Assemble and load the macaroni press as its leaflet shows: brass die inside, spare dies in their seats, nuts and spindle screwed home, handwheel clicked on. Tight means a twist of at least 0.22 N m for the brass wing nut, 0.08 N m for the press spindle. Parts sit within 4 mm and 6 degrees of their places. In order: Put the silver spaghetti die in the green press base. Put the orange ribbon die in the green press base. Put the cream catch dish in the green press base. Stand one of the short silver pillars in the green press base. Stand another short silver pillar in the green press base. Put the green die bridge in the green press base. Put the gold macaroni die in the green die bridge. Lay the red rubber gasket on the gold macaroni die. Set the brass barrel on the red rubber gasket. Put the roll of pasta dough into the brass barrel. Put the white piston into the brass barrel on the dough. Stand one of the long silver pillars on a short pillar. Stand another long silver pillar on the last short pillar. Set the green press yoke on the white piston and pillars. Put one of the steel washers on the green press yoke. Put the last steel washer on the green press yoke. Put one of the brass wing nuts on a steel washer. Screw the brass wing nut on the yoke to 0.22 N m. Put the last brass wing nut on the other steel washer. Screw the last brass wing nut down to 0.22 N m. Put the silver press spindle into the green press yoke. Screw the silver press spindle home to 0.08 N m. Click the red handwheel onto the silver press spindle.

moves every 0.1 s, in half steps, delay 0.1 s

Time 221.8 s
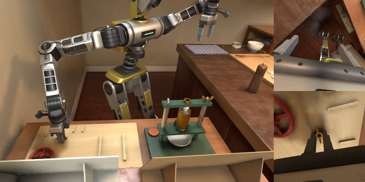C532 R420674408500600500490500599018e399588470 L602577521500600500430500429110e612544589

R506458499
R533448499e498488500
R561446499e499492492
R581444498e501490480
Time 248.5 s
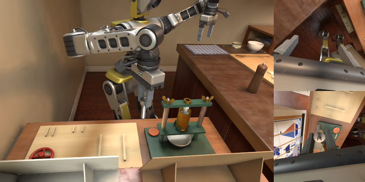C532 R513591377500600500446500584029e452555411 L602577520500600500430500428110e612544589

R586468558500482500500
R590482561500484500500
R587500562500482500500
R587510564502478498500e562488504
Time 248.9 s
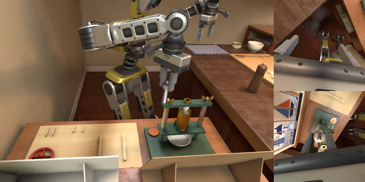C532 R532583390499600499436500577029e466550411 L602577520500600500430500428110e612544589

R585520564502478498500
R582526561500480500500
R567528551500482500500
R551524538500486498500
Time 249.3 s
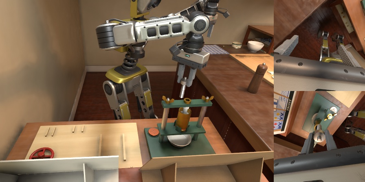C532 R550587403499600500424500565029e481548412 L602577520500600500430500428110e612544589

R527520520
R509520507500498500500
R502512502
hold
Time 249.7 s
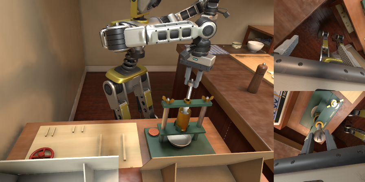C532 R558592409500600500420500560029e487550412 L602577521500600500430500429110e612544589

hold
hold
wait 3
R500498498
hold
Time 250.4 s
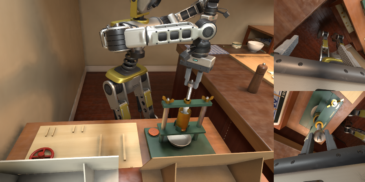C532 R558593409500600500420500560029e487550412 L602577521500600500430500428110e612544589

hold
hold
R500502502
R500506502
R498510500
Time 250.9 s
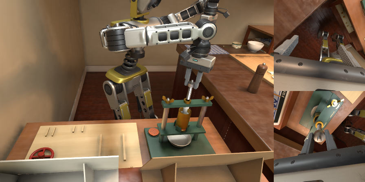C532 R558593409500600500420500560029e487550412 L602577521500600500430500428110e612544589

R498510500
R500506500
hold
hold
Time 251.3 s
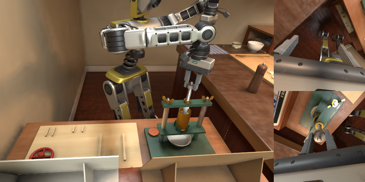C532 R558595409500600500420500560029e486551412 L602577520500600500430500428110e612544589

R500500500500542500500
R500500500500586500500
R500500500500600500500e497488504
R500500500500600500500
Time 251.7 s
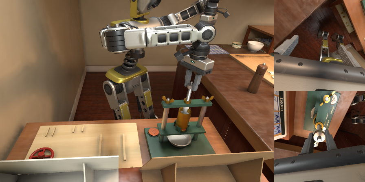C532 R558595409500600500451500587029e486551412 L602577521500600500430500428110e612544589

R500500500500600500500
R500500500500600500500
R500500500500602500500
R500500500500602500500e497486504
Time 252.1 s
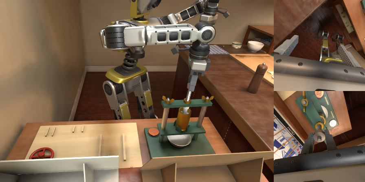C532 R558595409500600500525500597029e486549412 L602577521500600500430500428110e612544589

R500500500500600500500
R500500500500600500500
R500500500500600500500
R500500500500600500500
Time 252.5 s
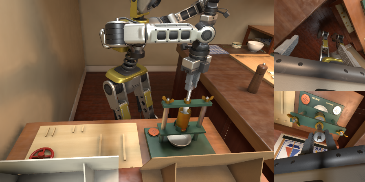C532 R558595409500600500585500553029e486547413 L602577521500600500430500428110e612544589

R500500500500600500500
R500500500500602500500e499484506
R500500500500602500500
R500500500500600500500
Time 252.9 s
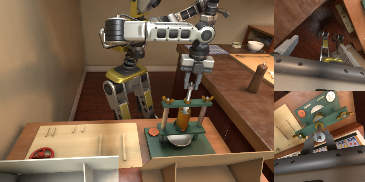C532 R558595409500600500598500479029e486544414 L602577521500600500430500428110e612544589

R500500500500600500500
R500500500500600500500
R500500500502600500500
R500500500502594500500e501484508
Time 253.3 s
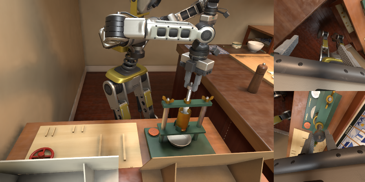C532 R558596409500600500556500417029e486542415 L602577521500600500430500428110e612544589

R500500500500560500500
hold
hold
hold
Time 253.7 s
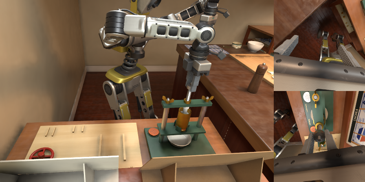C532 R558596409500600500524500403029e486540416 L602577521500600500430500428110e612544589

R500500500500500500510
R500500500500500500508
hold
hold
R500500500500476500500
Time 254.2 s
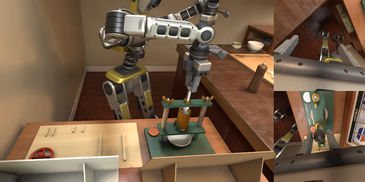C532 R558596409500600500523500403037e486540416 L602577521500600500430500428110e612544589

R500500500500432500500
R500500500500400500500
R500500500500390500500
R500502500500390500500
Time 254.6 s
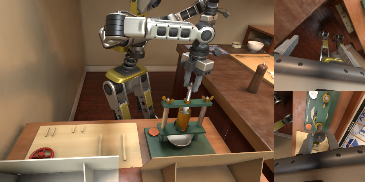C532 R558596409500600500563500422037e486542415 L602577521500600500430500429110e612544589

R498500500500390500500
R500500500500390500500
R500500500500390500500e500506498
R500500500500390500500
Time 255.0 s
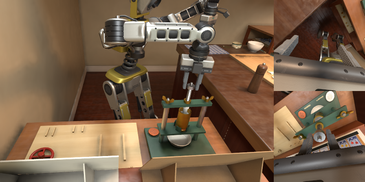C532 R558596409500600500600500495037e486545414 L602577521500600500430500429110e612544589

R500498500500390500500
R500500500500390500500
R500502500500388498500
R500500500500388498500
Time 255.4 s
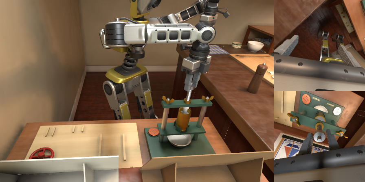C532 R558595409500600500571500571037e486547413 L602577521500600500430500428110e612544589

R500500500500390500500e500504498
R500500500500390500500
R500500500500390500500
R500500500500390500500
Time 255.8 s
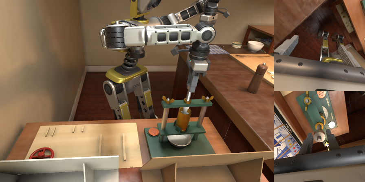C532 R558596409500600500484500599037e486550412 L602577521500600500430500428110e612544589

R500500500500390500500
R500500500500390498500
R500500500500390498500
R500500500500390500500e500502500
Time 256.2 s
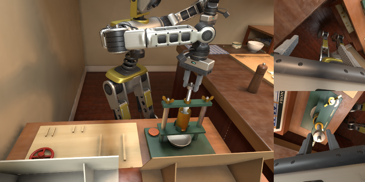C532 R558596409500600500422500563037e486552412 L602577521500600500430500428110e612544589

R500500500500390500500
R500500500500390500500
R498500500500390500500
R500500500500390500500
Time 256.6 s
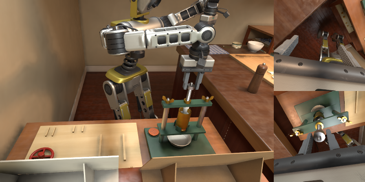C532 R558595409500600500401500485037e486553411 L602577521500600500430500428110e612544589

R500500500500388500500
R500500500500388500500e500502500
R500500500500390500500
R500500500500416500500
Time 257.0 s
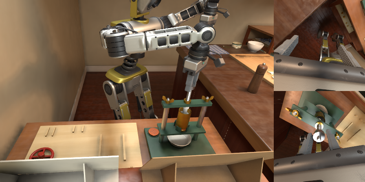C532 R557596409500600500446500416037e487555411 L602577521500600500430500428110e612544589

R500500500500460500500
R500500500
hold
R500500500500500500484
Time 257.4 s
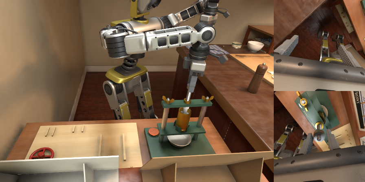C532 R557595409500600500481500402037e487555411 L602577521500600500430500428110e612544589

hold
hold
hold
R500500500500524500500
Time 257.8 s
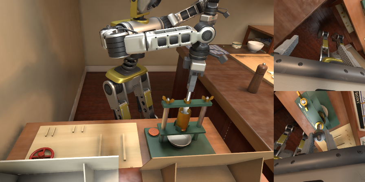C532 R557595409500600500482500402029e487555411 L602577521500600500430500428110e612544589

R500500500500570500500
R500500500500600500500
R500500500500608500500
R500500498500610500500e498490502
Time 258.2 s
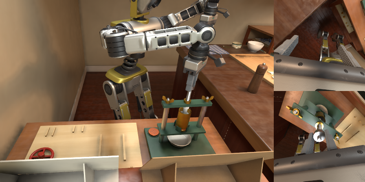C532 R557596409500600500433500426029e487555411 L602577521500600500430500428110e612544589

R500500498500612500500
R500500498500612500500
R498500498500610502500
R498500498500610502500e497488504
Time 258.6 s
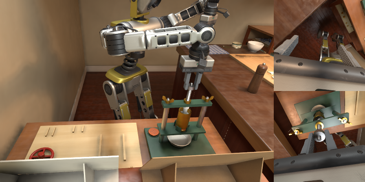C532 R558596409500600500400500500029e486554411 L602577521500600500430500428110e612544589

R498500498500610502500
R498500498500610502500
R498500498500612502500
R496500499500612502500
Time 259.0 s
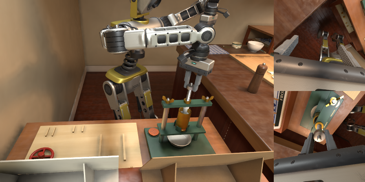C532 R558596409501600500433500574029e486552412 L602577521500600500430500428110e612544589

R496500499500610502500e497486504
R496500499502610502500
R496500499502610502500
R496500499502610500500
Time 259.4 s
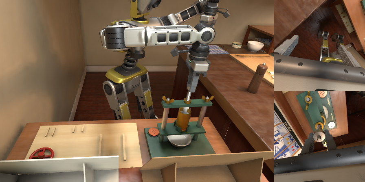C532 R558596409500600500511500599029e486549412 L602577521500600500430500428110e612544589

R496500501502612500500
R496500501502612500500e499484504
R498500502502610500500
R498500502502610500500
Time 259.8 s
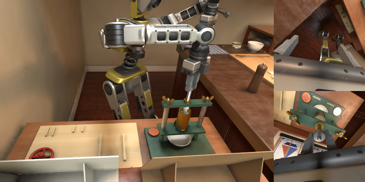C532 R558596409501600499581500558029e486547413 L602577520500600500430500429110e612544589

R498500502502610500500
R498500502502610500500
R498500502502610500500
R500500502502610500500
